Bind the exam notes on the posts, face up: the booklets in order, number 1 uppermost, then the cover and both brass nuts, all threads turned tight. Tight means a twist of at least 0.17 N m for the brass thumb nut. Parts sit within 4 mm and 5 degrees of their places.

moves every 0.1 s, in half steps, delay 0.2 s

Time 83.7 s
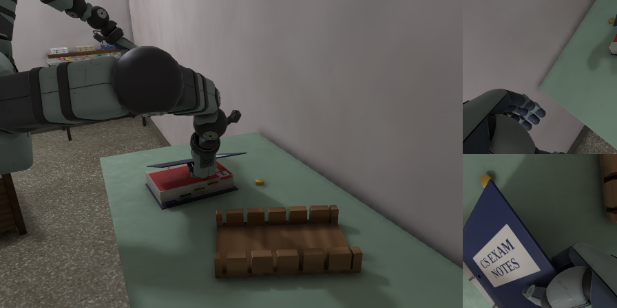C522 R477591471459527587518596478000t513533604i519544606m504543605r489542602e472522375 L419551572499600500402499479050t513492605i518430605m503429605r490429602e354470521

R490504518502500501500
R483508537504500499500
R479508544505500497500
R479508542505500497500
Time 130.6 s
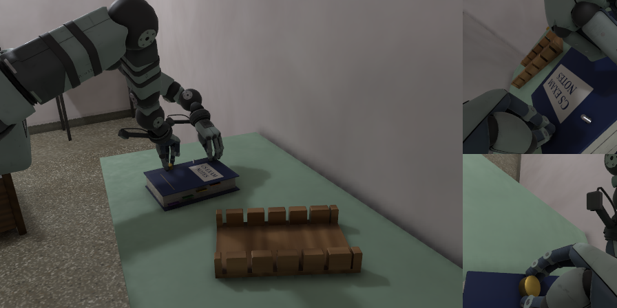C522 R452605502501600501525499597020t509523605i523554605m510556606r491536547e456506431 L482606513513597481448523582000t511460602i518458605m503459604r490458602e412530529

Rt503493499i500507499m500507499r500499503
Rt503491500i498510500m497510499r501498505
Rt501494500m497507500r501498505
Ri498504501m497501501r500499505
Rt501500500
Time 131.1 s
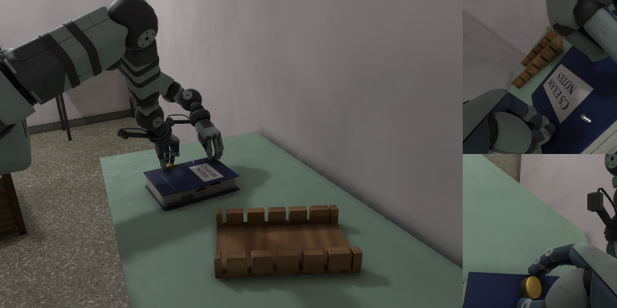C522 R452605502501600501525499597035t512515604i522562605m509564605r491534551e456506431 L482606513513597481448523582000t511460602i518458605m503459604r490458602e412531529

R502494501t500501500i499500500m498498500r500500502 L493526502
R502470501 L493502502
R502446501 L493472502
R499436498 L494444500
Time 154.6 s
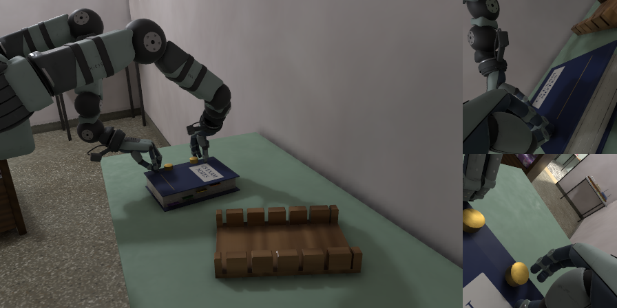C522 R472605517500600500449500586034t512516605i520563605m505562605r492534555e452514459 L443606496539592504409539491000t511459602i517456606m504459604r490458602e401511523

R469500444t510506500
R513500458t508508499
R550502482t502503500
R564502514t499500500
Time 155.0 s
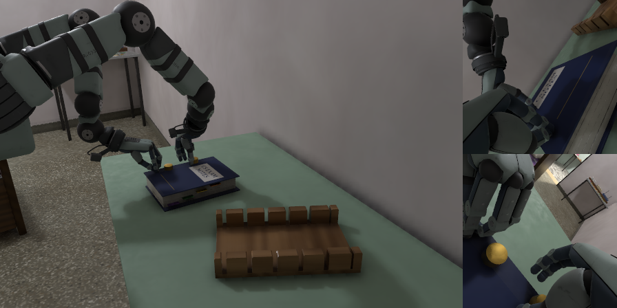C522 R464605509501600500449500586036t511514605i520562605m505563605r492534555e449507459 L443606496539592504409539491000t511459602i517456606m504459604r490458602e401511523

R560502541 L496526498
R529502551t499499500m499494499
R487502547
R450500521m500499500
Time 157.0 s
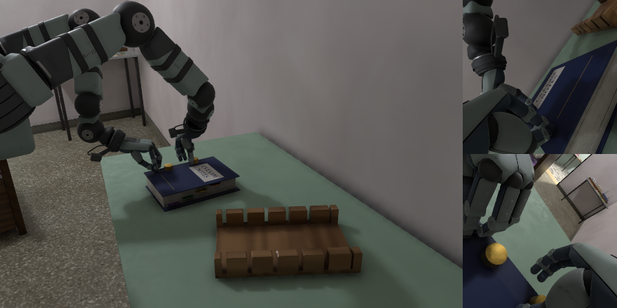C522 R463605509500600500449500586036t511514604i520562605m505563605r492534555e449507459 L443606496539592504409540491000t511459602i517456606m504459604r490458602e401511523

R557502538
R517502525i499499500m499493499
R474502503i498495500m500498500
R469500496
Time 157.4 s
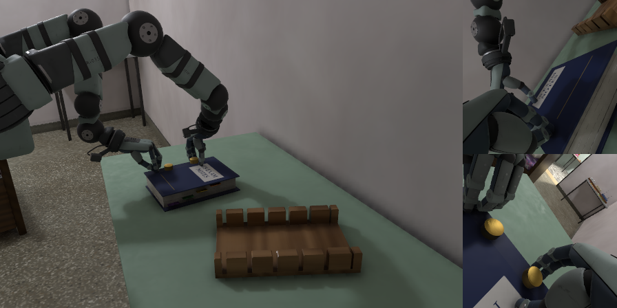C522 R474605511500600500448500586037t513516604i521567606m505565605r492534555e454514456 L443606496540592504409540491000t511459602i517456606m504458604r490458602e401511523

R487500499i500499500
hold
Ri500501500
R502500505
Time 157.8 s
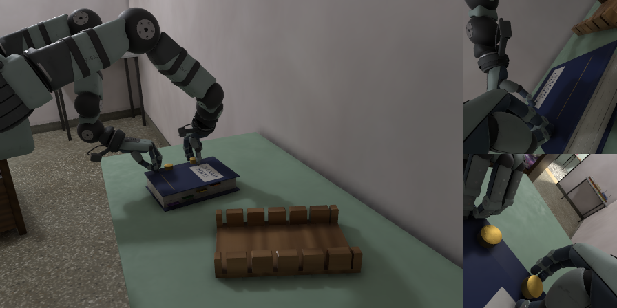C522 R470605511500600500449500586034t512516604i520562605m505563605r492534555e452511458 L443606496540592504409540491000t511459602i517456606m504458604r490458602e401511523

R513500528
R518502546
R484502525
R448502489
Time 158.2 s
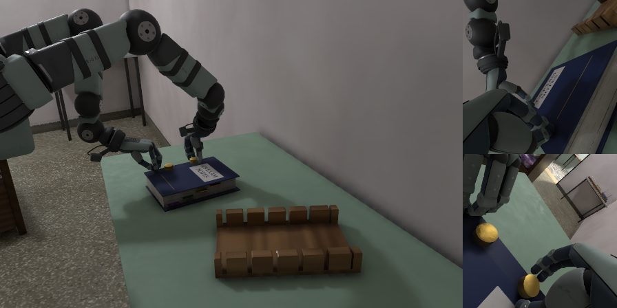C522 R472605515500600500449500586034t512516604i520563605m505563605r492534555e453516458 L443606496539592504409540491000t511459602i517456606m504458604r490458602e401511523

R449500458 L495524497
R467500443t511506501
R511498457t510509501
R551500480t503503500
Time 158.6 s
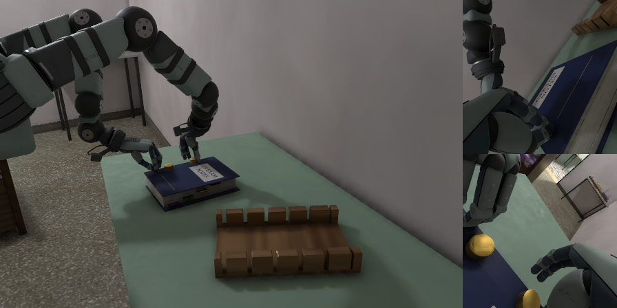C522 R465606513500600500449500586041t506509604i520563605m505563605r492534555e449509460 L443606496539592504408539491000t511459602i517456606m504459604r490458602e401511524

R562504514t499500500 L496526498
R558502540500500500500
R529504551m499495499
R487502547i500497500
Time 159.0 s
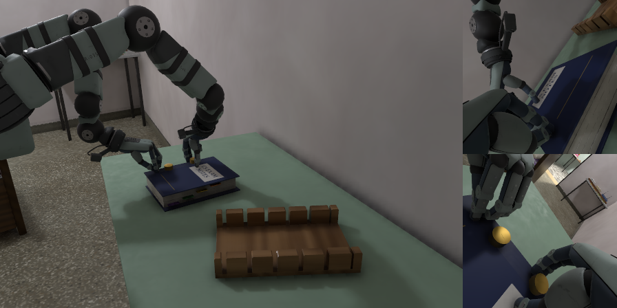C522 R473605510500600500448500586036t513517605i521566606m506565606r492534555e454515456 L443606496540592504409540491000t511459602i517456606m504458604r490458602e401511523

R450500521i500499500
R434502489
R449500458t501502500
R469500444t510507500
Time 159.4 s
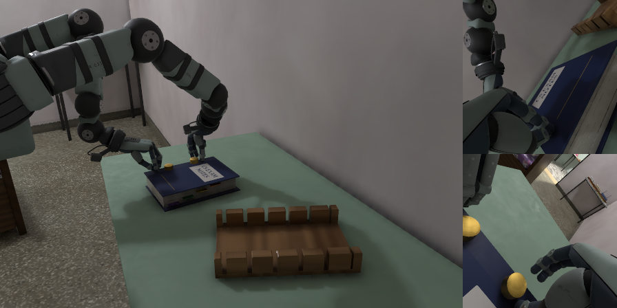C522 R469605516501600500449500586037t507513604i520563606m505562605r492534555e450512460 L443606496539592504409540491000t511459602i517456606m504459604r490458602e401511523

R511500457t509510500
R550502479t502502500
R562502514
R559502543
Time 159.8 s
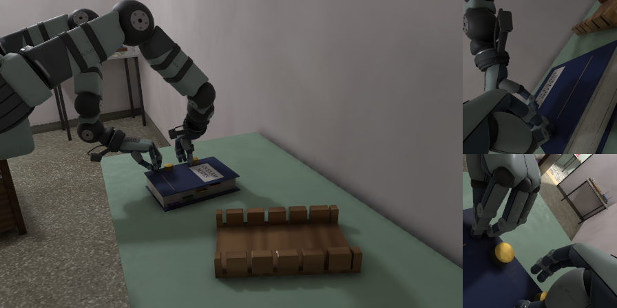C522 R465605507500600500449500586033t513517604i520563606m505562605r492534555e450508458 L443606496540592504409540491000t511459602i517456606m504458604r490458602e401511523

R529504551t499499500
R489502548
R450500521
R432500490
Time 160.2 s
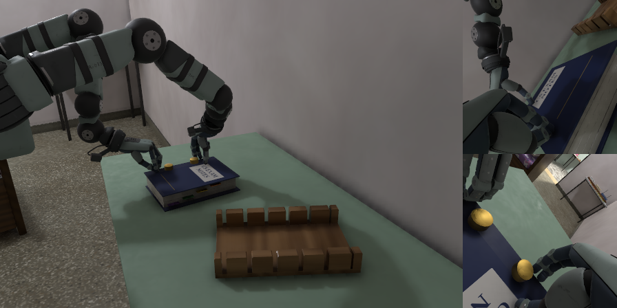C522 R475606514500600500448500586034t513516605i520563606m505562605r492534555e455517457 L443606496539592504409540491000t511459602i517456606m504458604r490458602e401511523

R449500458
R469502444t510507501
R513500458t508509500 L495524497
R551500480t502503500
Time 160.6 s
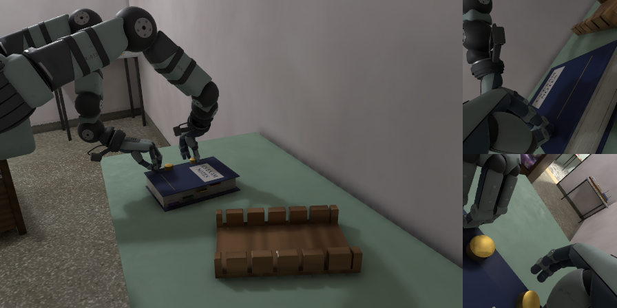C522 R464606511500600500448500586038t510512605i520563606m505562605r492534555e449508460 L443606496539592504409540491000t511459602i517456606m504458604r490458602e401511523

R562502514 L496526498
R558502542t499499500m500498500
R529504551m499494499 L495526497
R487502547m500499500
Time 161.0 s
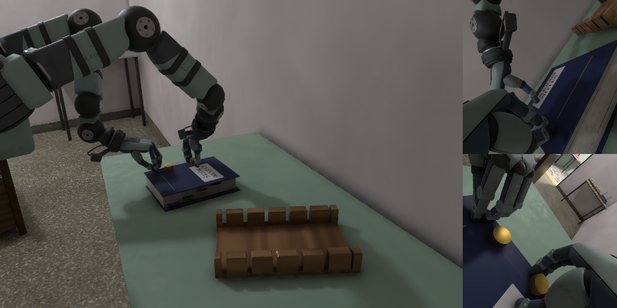C522 R471605509500600500448499585036t513517605i520564606m506567606r492534555e453512456 L443606496539592504409540491000t511459602i517456606m504458604r490458602e401511523

R450500521
R434500489
R449500458
R466502445t510507501
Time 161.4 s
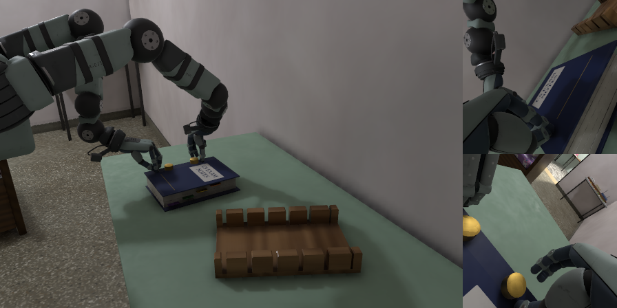C522 R470605517500600500449500586035t512515605i520563606m505562605r492534555e452515459 L443606496539592504409540491000t511459602i517456606m504458604r490458602e401511524

R511500457t508509500
R551500480t503503500
R564502514t500500499
R557502538t499499500
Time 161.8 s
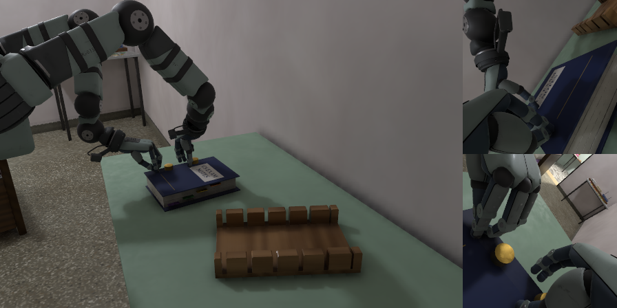C522 R467605507500600500449500586033t514517605i520563606m505563605r492534555e451509457 L443606496540592504409540491000t511459602i517456606m504458604r490458602e401511523

R515504525m499495499
R471502502i499496499
R467500496i500499500
L495524497
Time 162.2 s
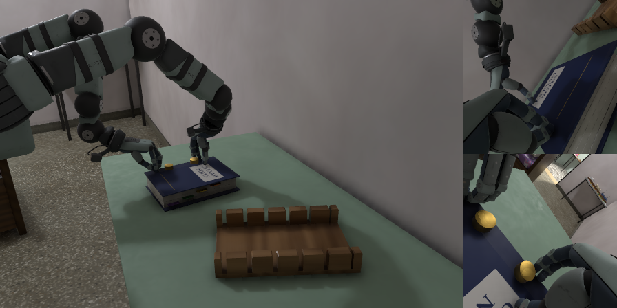C522 R473606512500600500448500586034t513516604i520563606m505562605r492534555e453513458 L443606496539592504409540491000t511459602i517456606m504458603r490458602e401511524

hold
L495526497
hold
R502502505
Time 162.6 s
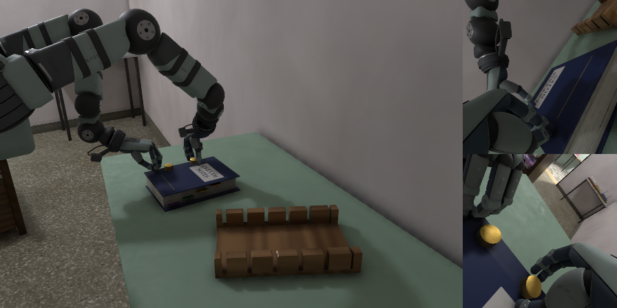C522 R470605511500600500449500586034t513516605i520563606m505562605r492534555e452512458 L443606496539592504409540491000t511459602i517456606m504458604r490458602e401511523

R512502526
R515502543500502500500
R483502523t499500500
R448502489
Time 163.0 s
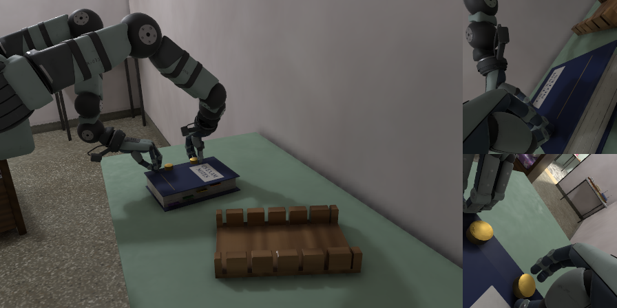C522 R472606516500600500449500586034t514516605i520563606m505562605r492534555e453515459 L443606496539592504409540491000t511459602i517456606m504458604r490458602e401511523

R449502458
R466500445t510507500
R511500457t509509500 L495524497
R550502479
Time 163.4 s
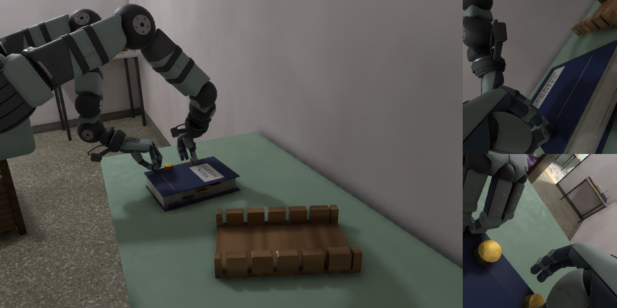C522 R464606511500600500449500586038t509512605i520563606m505562605r492534555e449509460 L443606496539592504409540491000t511459602i517456606m504458604r490458602e401511524

R563502512t500501500 L495526497
R558502540t499499500
R529504551t498498500
R489502548i499496499m500498500
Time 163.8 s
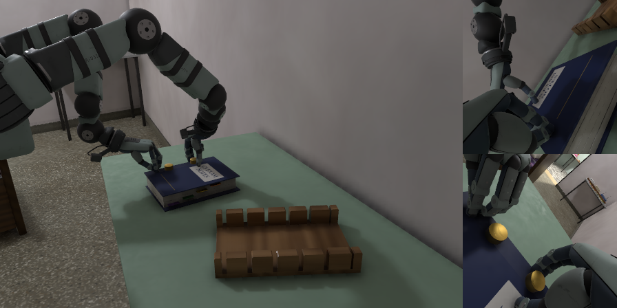C522 R472605510500600500449499586036t514518604i521566606m506565606r492534555e453512457 L443606496540592504409540491000t511459602i517456606m504458604r490458602e401511523

R450500523
R433500488m500501500 L495526497
R447500458t501502500m500501500
R466500445t510507501i500501500
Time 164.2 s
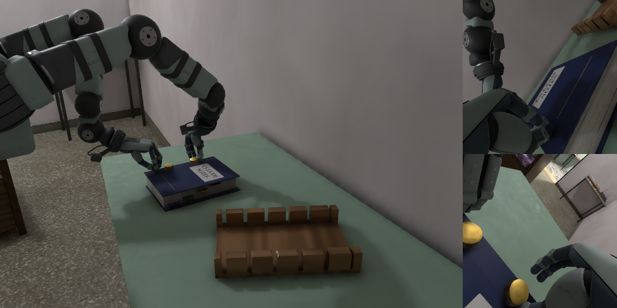C522 R468606515501600500450501586040t504510604i520562605m505562605r492534555e450512460 L443606496539592504409540491000t511459602i517456606m504458603r490458602e401511524

R513500458t507509500
R551502480t502503500
R564502514t499500500
R558502542t499499500
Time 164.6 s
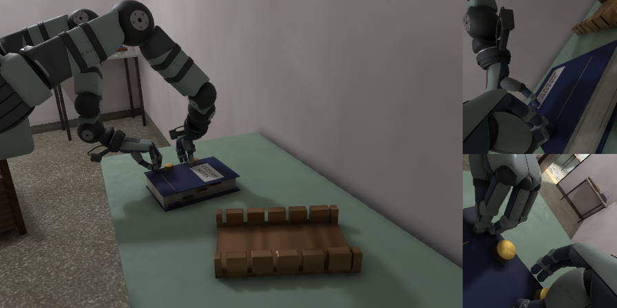C522 R468606507500600500449500586034t514517604i520563605m506564605r492534555e451509458 L443606496540592504409540491000t511459602i517456606m504458603r490458602e401511523

R529504551m499494499
R489502548i499496500m499497500
R450502523i500499500m500499500
R433502488
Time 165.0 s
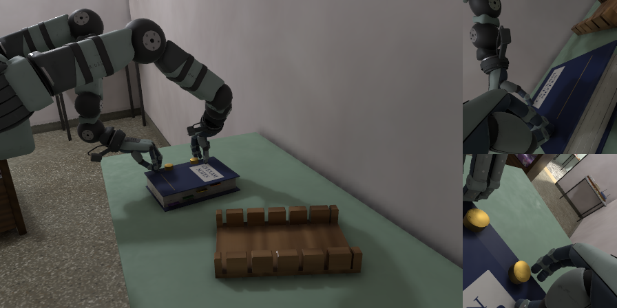C522 R475606515500600500449500586035t513515605i520563605m506563605r492534555e454516457 L443606496539592504409540491000t511459602i517456606m504458603r490458602e401511523

R447500458m500501500
R466500445t510507500
R513500458t508508500
R551502480t502502500
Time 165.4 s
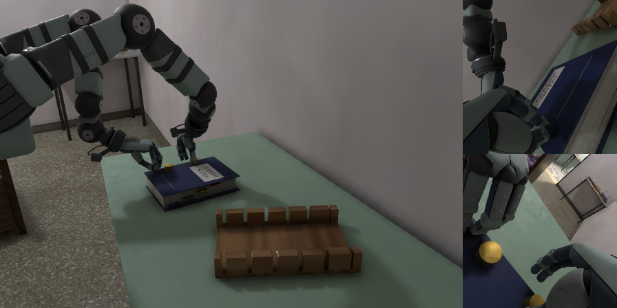C522 R464606511500600500449500586037t510513604i520563605m505562605r492534555e448509461 L443606496539592504409540491000t511459602i517456606m504458603r490458602e401511524

R562502514
R559502543t499499500
R530504554m499494499
R487502547i499497500
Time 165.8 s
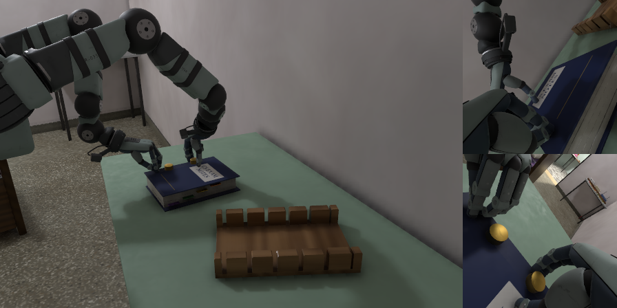C522 R474605511500600500449500586036t514517604i521565605m505564605r492534555e454515457 L443606496540592504409540491000t511459602i517456606m504458603r490458602e401511523

R449500520500500500500 L495524497
R434500489t499501500
R449500458t501502500
R465502442t512506501
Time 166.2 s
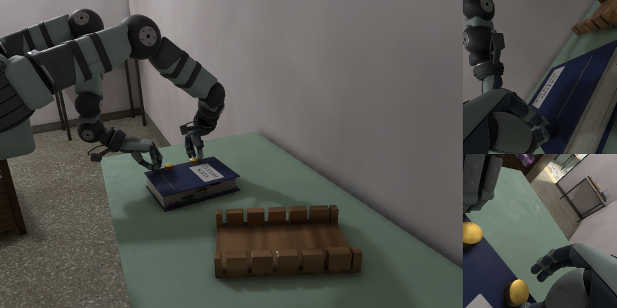C522 R468606516501600500449500586038t502511603i520563605m505562605r492534555e450512461 L443606496539592504409539491000t511459602i517456606m504458603r490458602e401511523

R508498455t513509501
R550500479t508505500
R564504514t501501500 L495526497
R557502540t498499500
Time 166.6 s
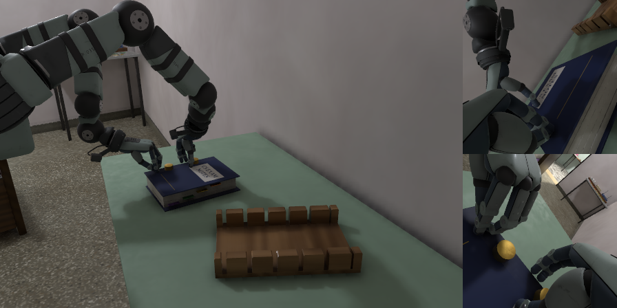C522 R467605507500600500449500586033t514517605i520563605m505562605r492534555e449508459 L443606496540592504409540491000t511459602i517456606m504458604r490458602e401511523

R517502525t497498500
R472502503m499498500
R467502496
L495524497
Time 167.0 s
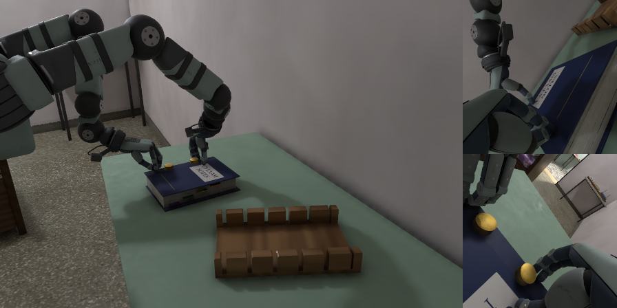C522 R473606511500600500449500586034t513516604i520563605m506562605r492534555e454515457 L443606496539592504409540491000t511459602i517456606m504458603r490458602e401511523

R497502501
Rm500501500 L495526497
R502500505
R514500526
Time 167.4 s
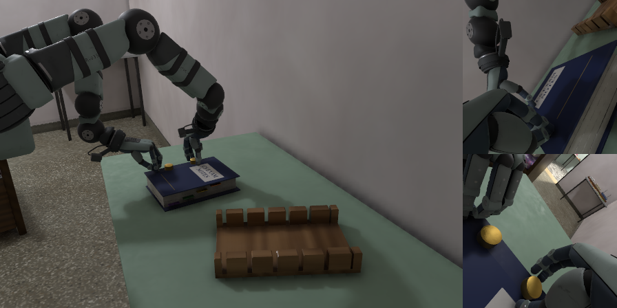C522 R470606511500600500449500586034t512516604i520563605m505562605r492534555e451512459 L443606496539592504409540491000t511459602i517456606m504458603r490458602e401511523

R519502544
R484502525
R447500491
R449500458
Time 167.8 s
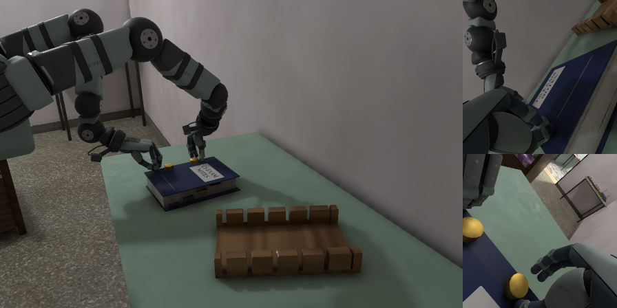C522 R472606517500600500449500586035t513515604i520563605m505563605r492534555e452516459 L443606496539592504409540491000t511459602i517456606m504458603r490458602e401511523

R466500445t511507501
R511498457t509510500 L495524497
R550502479t503503500
R562504514499500502500t499500500 L495526497
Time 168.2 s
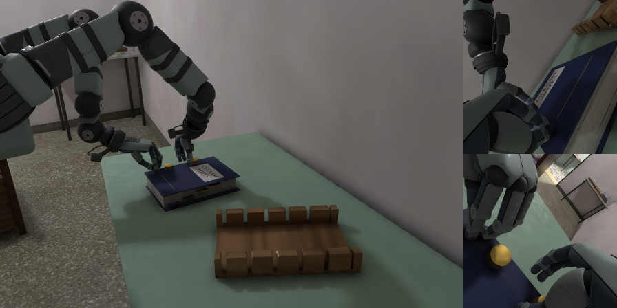C522 R464605508500600500449500586035t512515605i520563605m505563605r492534555e448508460 L443606496540592504409540491000t511459602i517456606m504458604r490458602e401511523

R558502542m500498500
R527502550m499495499
R487502547
R450500521
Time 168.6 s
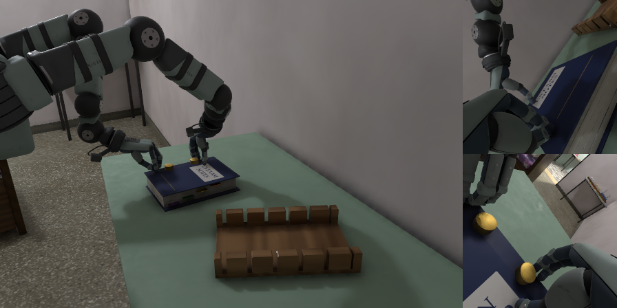C522 R475606514499600500449500586035t513516605i520563605m505563605r492534555e454517457 L443606496539592504409540491000t511459602i517456606m504458603r490458602e401511523

R433500488
R447502458
R467502443t511507500
R511498457t511510500 L495524497
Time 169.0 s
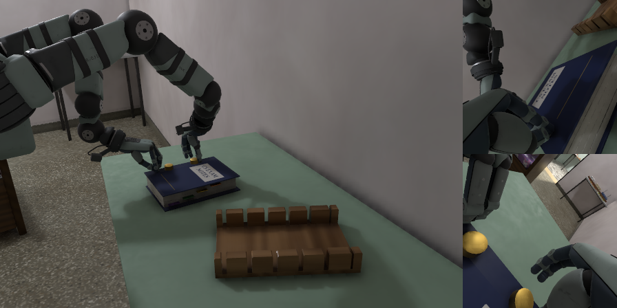C522 R467606514500600500449500586043t501507604i520563605m505562605r492534555e450512461 L443606496539592504409540491000t511459602i517456606m504458603r490458602e401511524

R551500480t504504500
R564504514t500501500 L495526497
R558502542t498499500m500498500
R527502550
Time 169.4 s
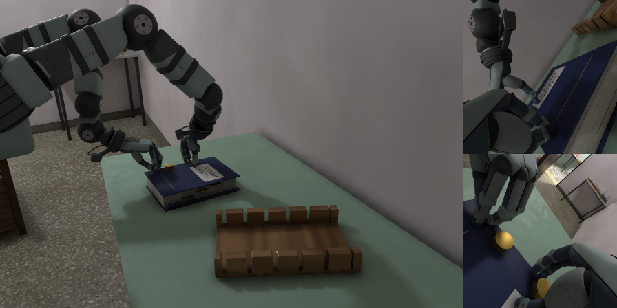C522 R471605509499600500448499586036t514517604i520564606m506567606r492534555e453512457 L443606496540592504409540491000t511459602i517456606m504458603r490458602e401511523

R487502547
R450500521
R433500488
R447500458
